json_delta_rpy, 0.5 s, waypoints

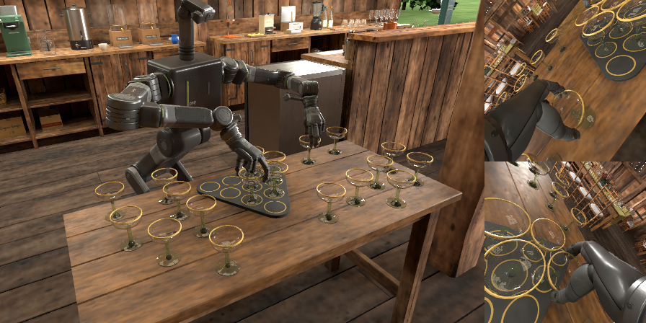R 503 -160 851, 2 -2 -100, 96 27 1, 85, tips 15 -1 124, 24 99 125, 6 98 125, -11 43 56, -22 42 51. L 489 257 842, 1 0 -100, -74 68 -1, 82, tips 15 1 125, 24 -97 126, 6 -96 126, -10 -40 65, -22 -39 59. Base. Camera 1184 -998 1423, -59 68 -43, 76 64 -2

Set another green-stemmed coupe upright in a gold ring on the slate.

{"right": {"position": {"x": 0.7, "y": -3.3, "z": 25.5}, "rotation": {"roll": 0.0, "pitch": 0.1, "yaw": 0.0}, "grip": 1.00, "thumb": {"thumb_x": -0.1, "thumb_y": -11.3, "thumb_z": -1.2}, "index": {"index_x": -0.8, "index_y": 7.2, "index_z": -1.2}, "middle": {"middle_x": 0.0, "middle_y": 9.0, "middle_z": 0.0}, "ring": {"ring_x": 0.1, "ring_y": -2.0, "ring_z": 7.9}, "little": {"little_x": 1.0, "little_y": -2.4, "little_z": 4.3}}, "left": {"position": {"x": -0.7, "y": 0.5, "z": 9.6}, "rotation": {"roll": -0.1, "pitch": 0.6, "yaw": 0.0}, "grip": 0.66, "thumb": {"thumb_x": 2.0, "thumb_y": -45.0, "thumb_z": -5.0}, "index": {"index_x": -2.0, "index_y": 27.3, "index_z": -1.1}, "middle": {"middle_x": -0.2, "middle_y": 21.3, "middle_z": -2.1}, "ring": {"ring_x": 0.0, "ring_y": 0.0, "ring_z": -4.3}, "little": {"little_x": 1.1, "little_y": -1.0, "little_z": -4.3}}, "base": {"forward": 0.1, "left": 0.2, "turn_left": 0.0}}
